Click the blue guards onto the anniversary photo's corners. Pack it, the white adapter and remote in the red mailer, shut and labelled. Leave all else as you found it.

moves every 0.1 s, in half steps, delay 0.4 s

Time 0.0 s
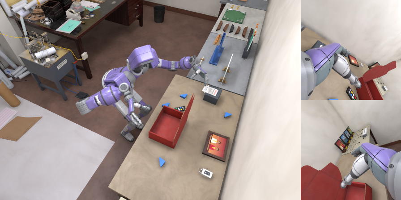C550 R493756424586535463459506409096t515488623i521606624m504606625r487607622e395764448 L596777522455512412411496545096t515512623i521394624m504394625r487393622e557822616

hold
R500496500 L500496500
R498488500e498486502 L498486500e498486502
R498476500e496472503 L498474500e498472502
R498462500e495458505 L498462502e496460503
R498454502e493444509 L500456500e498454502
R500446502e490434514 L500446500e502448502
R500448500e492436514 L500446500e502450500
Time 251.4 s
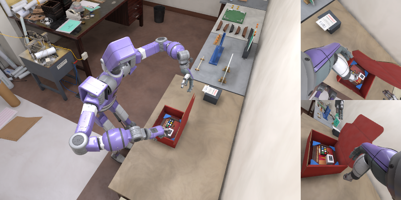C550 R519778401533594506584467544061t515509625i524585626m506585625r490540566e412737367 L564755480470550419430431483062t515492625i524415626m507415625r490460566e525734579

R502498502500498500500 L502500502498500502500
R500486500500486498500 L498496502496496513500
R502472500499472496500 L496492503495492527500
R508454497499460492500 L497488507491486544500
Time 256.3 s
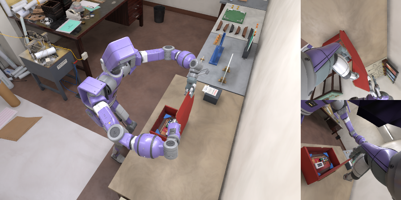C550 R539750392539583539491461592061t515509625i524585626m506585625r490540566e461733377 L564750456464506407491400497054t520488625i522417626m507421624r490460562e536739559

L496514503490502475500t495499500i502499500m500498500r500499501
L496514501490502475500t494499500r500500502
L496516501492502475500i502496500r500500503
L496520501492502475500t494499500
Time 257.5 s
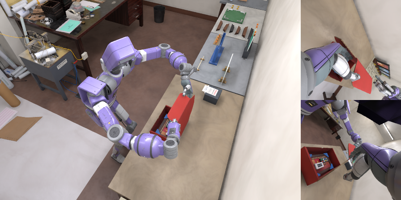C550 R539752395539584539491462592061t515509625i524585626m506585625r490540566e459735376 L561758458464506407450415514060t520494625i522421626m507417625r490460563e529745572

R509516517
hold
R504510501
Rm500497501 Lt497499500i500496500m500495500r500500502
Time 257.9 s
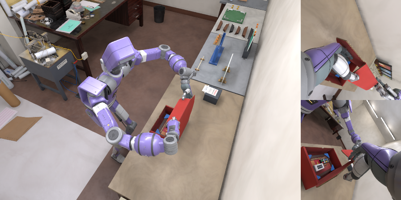C550 R540756401539584539490462592062t515509625i524585626m506586625r490540566e458738376 L562766457463506407451414513058t517493625i523420626m507420625r490460564e529747570

L504502501500500500500t497500500i500495500m500494500
L508494511497502494500t497501500i500493500m500493500
Ri501500500m500496501 L511482527496506487500
L505466552498510476500t499501500i501496500
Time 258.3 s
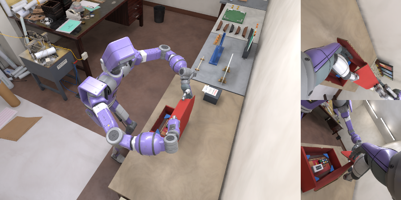C550 R540756403539583539490461592063t515509625i523586625m506587625r490540566e458739376 L562766457464507407451414513058t517493625i523419626m507420625r490460564e529747570

Ri501499500 L496456570500516464500
Rm501495501 L488442573503522449500t501500500i501500500
L484432564503526437500t501499500i500502500m500503500
L489434544498532431500i499500500m500501500
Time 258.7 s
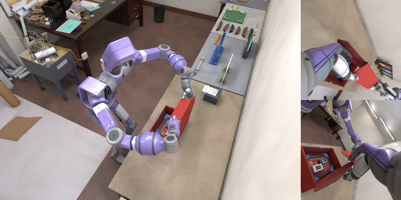C550 R540756403539583540490461592063t515508625i524586625m506587625r490540566e458739376 L563764461461507408446417516066t514494625i523412626m507412625r490460566e527746574

Ri500499500 L498452527495536434500t500494500i499503500m500504500r500500499
Rm501495500 L510470509491538437500t500501500i500499500m499500500r500500501
Ri499499500 L513480496488540439500t500496500i500503500m500503500r500500499e512508486
L516486487483544438500t500501500i500501500m500499500r500500501e518518477
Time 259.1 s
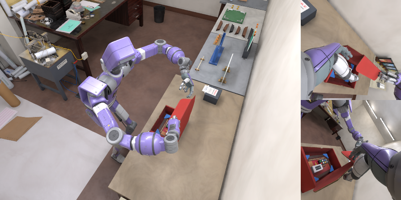C550 R540756403539583540490461592063t515508625i524586625m506586626r490540566e458739376 L560752475454526415422443525066t515494625i524412626m507413625r490460566e520740584

L518488487484544440500t500497500i500501500m500502500r500500499e523522470
Rm501495500 L516490487486544440500t500501500i500501500m500499500r500500501
L516486487485544438500
L514486487485542438500
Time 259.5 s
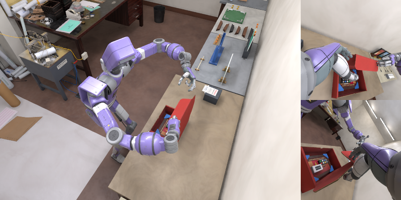C550 R540756403539583540490461592062t515508625i524586625m506586626r490540566e458739376 L561746477447543426415484551061t515491625i523414626m506416625r490460566e522742582

Rm501494500 L514488487483544438500
Ri500499500 L514488487483544438500
L514488487486544440500
L514488489486542440500e529498442
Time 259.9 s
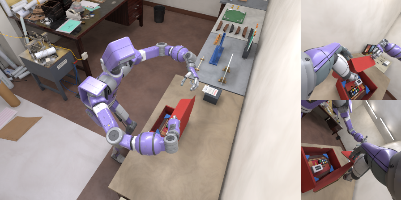C550 R540756403539583540490461592062t515508625i524585625m506586625r490540566e458739376 L564744475449560439441528576061t515492625i523415626m506415625r490460566e527747573

L512490488486542440500e527490443
L512492486485544438500
Rm501494500 L511498482485546438500
L510514474486546442500
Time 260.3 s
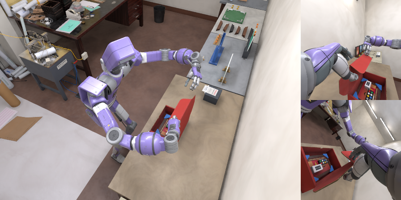C550 R540756403539583540490461592062t515508625i524585625m506586625r490540566e458739376 L567742473458572445479551583062t515492625i523415626m506415625r490460567e534749561

L510526466486548444500
L509538458489548445500
L508542454491548447500
Rm501493500 L503546461493540457500
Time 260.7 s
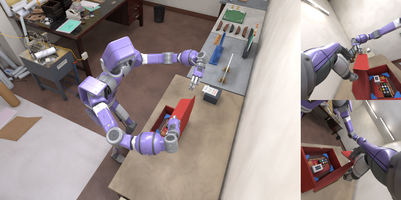C550 R540756403539583540490461592062t515508625i524585625m506586625r490540566e458739376 L570741470475581447529558576062t515492625i523415626m506415625r490460567e538747548

L501544471495530468500
L497544484497514484500
R502510498496502501500 L495540493499504494500e498518511
R502510498496506503500 L493526497502496500500
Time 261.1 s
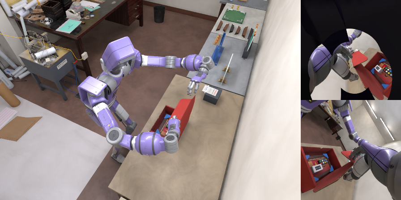C550 R540756403539583540490461592062t515508625i524585625m506586625r490540566e458739376 L572750461489584446575543551062t515492625i523415626m506415625r490460567e541745533

R502510498497510507500 L496514499505490503500
R502510498497514509500 L499510494507486505500
R504508497497516509500i500501500 L501506494507484505500t500497500i500501500r500500499
R502508500499516508500m500495500 L499506496507484503500t501493500i500503500m500504500r500500497
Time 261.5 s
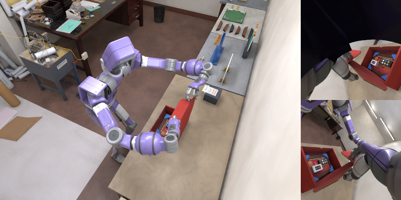C550 R540756403540583539491462592062t515508625i524585625m507585625r490540566e458739376 L571756459492583445580538546063t515492625i523415626m506412625r490460567e541747533

R502508500499516508500 L499506496507484503500
R502508500497516509500m499496500e480490491 L499506496507484505500r500500497
R502508498497516507500 L497504494507484505500r500500497
R502506500499516506500m499497500 L497504494507484505500r500500497
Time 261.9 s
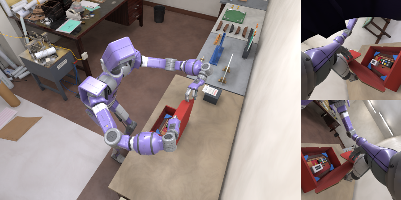C550 R540757403540585535502461592061t514508625i524585625m507584625r490540566e455739374 L570757459495585447575538554062t514491625i523416626m507412625r490460565e540749536

R500508502501516506500t504501500m499498501 L495504495505484505500t502496500m499502501r500500497
R500506502501516506500 L493504495505484505500m499503501r500499498
R499506504501516506500t506501500m499500501 L493504495503484506500t503496500m499502501
R501506504501518506500 L493504495503484504500t503497500r500499501
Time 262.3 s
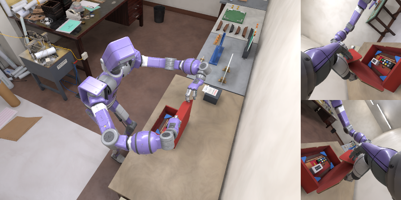C550 R541757404540586531511462592061t512508624i524585625m507583625r490540566e451738372 L570757458497586450569538562059t513490625i523418626m507414624r490460562e539750539

R501506504501518506500t507502500m498501501 L495504495503482504500t503497500m500501500r500500502
R499506506503518506500t508502500m498502501 L493504493503482506500
R499504506503518506500m498503501 L493502493503482506500t504497500i500499500m499499501r500501502
R501504508503518506500t509502500 L493502493501484506500t504497500r500501502
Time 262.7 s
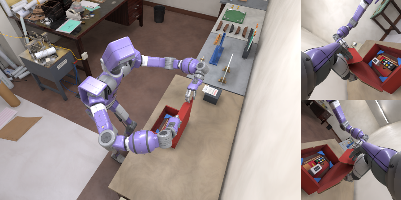C550 R540757404540587528521461590061t512507624i524586625m507582625r490540566e447738371 L569757458499587451561539569060t512491624i523418626m507415625r490459559e539752543

R501504508503518504500t509502500m498503501 L492504491501484506500m499498501
R502504510505518503500t510502500m498503500 L490504491499482506500r500500501
R500504510505518503500m499503500 L490502491499482504500r500500501
R500504512505518503500m499503501 L490502491499482504500
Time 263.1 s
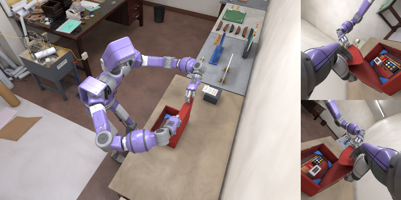C550 R540757406541588525533460585061t512508624i524586625m506583625r490540566e444738370 L568757457503588452551540576061t511493624i523417626m507416625r490459562e537753547

R502504514504516501500t508503501 L490502490497484507500r500500501
R505504515506516501500 L487504486497484507500
R505504519508514499500 L485502482495486507500
R504504526510512498500m500502500 L480504479493490505500
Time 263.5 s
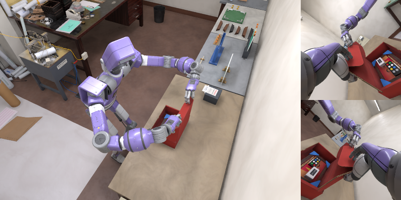C550 R540757407543587523542458581063t515507624i524586625m506585625r490540566e440738369 L567757456506587451543542580062t510494624i523417626m507416625r490460563e536754551

R503506528510506498500t506504500e489500498 L478504479493494505500t504496501
R501506520506504499500t502503500i500499500m501500500 L484506487495496505500
Rt499508500i500496500m501496500r500500499
Rt498508500m501495500r500500497 Lt503492500i500501499m500501500
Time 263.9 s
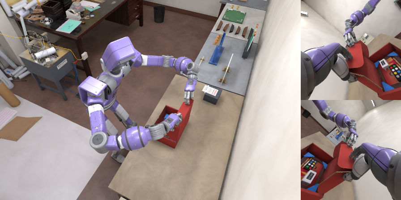C550 R541756411546586522549454574064t517507625i524586625m505586626r490540566e438738368 L564756454508586449534546582063t511494624i523417626m507416624r490460564e535756553

Lt503488500i500503500m500503500r500500498
Rt499508500m500495500r500500497 Lr500500497
Rt499508500i500499500r500501497
Rt499508500m500495500 Lt503493500r500500497
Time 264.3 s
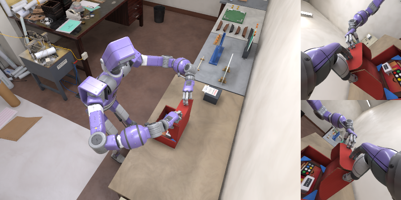C550 R541756414548584524550451572063t517507625i524582625m506587625r490540565e437738368 L562756452508584446532549581063t512494624i523417625m506415625r490460564e534757554

Rr500501497 Lt503495500i500499500m500502501r500499498
Rt500506500 Lt502496500
Rt500505500i500501500m500496500 Lt502497500i500498500m500501500r500499500
R491508506500496498500t500504500m500497500r500500501 L486510502500504500500m500501500r500500502e496500511
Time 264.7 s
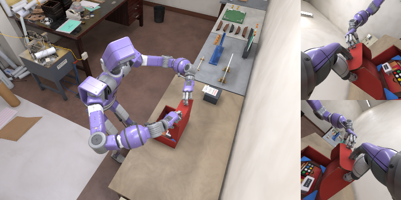C550 R541756414548584524550451571061t516508625i524581625m506587625r490541561e437738368 L562756452508584446531549581058t513491624i523420626m506415625r490460561e534757554

R472514515499488494500t500503500i500502500 L470516513495510497500t502497500
R457522522498484490500r500499502 L453524522493516493500t503497500i500499500m500500501r500501502
R451530525496480489500t500502500m501498500r500499502 L448532527492518491500r500501502
R449534525494480487500r500499502 L448536527494518491500
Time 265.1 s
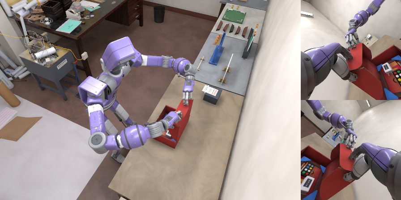C550 R540757414549584524549451572061t516508625i524582625m506586625r490542559e436738368 L561757452508583445532550581060t513492624i523418626m506415625r490459560e534757555

R451538523494480487500t500504500m500497500 L449540525494520489500t503498500r500500502
R453544522492480489500 L451544525496520489500
R457548522490480490500 L455548522498520486500
R461550519488482490500t500503500m500497500e474510500 L459552519500518486500e478510528
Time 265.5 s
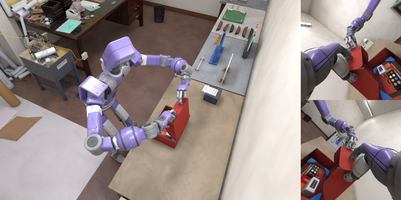C550 R529762420553579529533449579062t515507624i524583625m506586625r490540562e429743367 L550761458507579439547551572062t513492624i523417626m506413625r490460563e529761562

R463554519486482490500t500502500 L461556519501518484500
R467554518486484492500 L466556516501516484500
R470556515485484493500m500498500r500500501 L468556516502514486500
R476554512485486493500t501502500 L474554513504512485500
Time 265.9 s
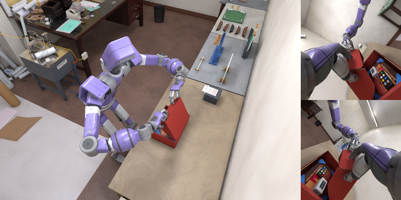C550 R521769424556577531520452585062t514508624i524583625m506587625r490540562e422747367 L542769463507577436560548564063t513493624i523417626m506412625r490459564e524765569

R481546509487488494500 L481548509504510487500
R485542509489490496500i500501500r500500501 L485542507504510489500
R489540506489490496500t501503500 L487540504504508489500
R491540506487492496500t501504500 L489540504504508489500
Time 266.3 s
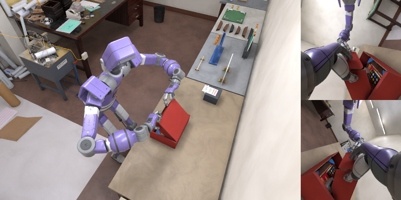C550 R514780427558576529506461592063t514506624i524583625m507586625r490540563e418749367 L535780467510576436573539557063t514494624i523417626m506413626r490459563e520767573

R491540506487492498500t500505500i500499500m500498500 L490540504505508491500
R493538505487494498500t500506500m500497500r500500499 L492538501505506491500
R494534503489494498500r500500498e504500499 L494534501505504491500
R488518500492498499500t500502500m500499500r500500499 L494526501503504491500
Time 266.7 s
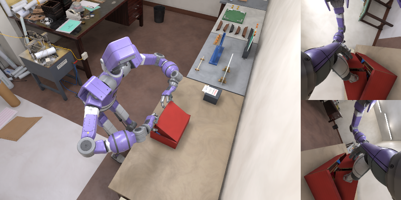C550 R512787428559577526500468595064t515506624i524584625m507586625r490540564e418751368 L533787468512576437578532553064t515494624i523417626m506413625r490459564e518769574

R479492495494502503500t500499500i500501500m500501500r500500501 L496514501501506496500
R481462497493512509500t500498500i500502500m500503500 L498506502500506498500
R490440502489524518500t500498500i500504500m500503500 L500504502500504498500
R507434507486532525500t500499500i500504500r500500502 L500502502500504500500
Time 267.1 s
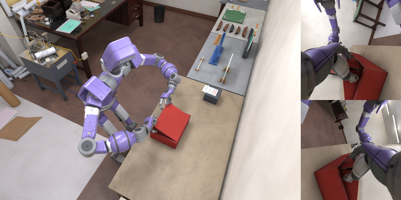C550 R510794429559578523496475597062t515507624i524583625m507584625r490540562e418751368 L532794469515577438583525550064t515494624i523417626m507413625r490459564e517770574

R522442510485538529500 L500502502498504500500
R541460515485538529500t500501500r500500502 L500502500498504500500
R558478519484538527500m499501500 L500502502498504498500
R558496519488534522500
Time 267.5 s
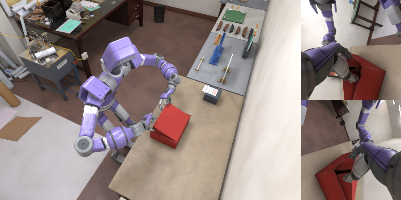C550 R508782429550586506515484598067t515505624i524587625m507587625r490540564e417744367 L532794469513576437585524547063t514493624i523417626m506414626r490459564e517770574

R539512516491524516500 L500502500500502500500t501498501i500498500r500500502
R516520509495512509500
Li500498500
R498508500
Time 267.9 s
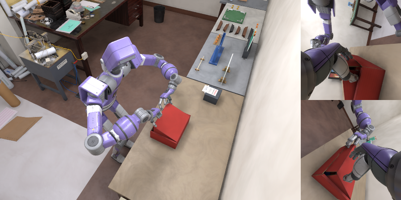C550 R518779432533593486540499591067t515506624i524587625m506588625r490540566e436740368 L532794470513575436586523545061t514492624i523417626m506415626r490459564e517771574

hold
hold
Lt502497500r500501501
L500500500500500500500
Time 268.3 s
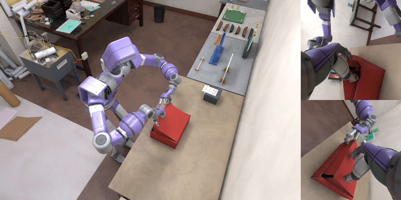C550 R519781432531594484543501590067t515506624i524587625m506588625r490540566e440740369 L532794470513576436587523544063t514493625i523415626m506415626r490460566e517771574

hold
hold
Lt501497500
hold
R500504500 Lt501496500r500499499
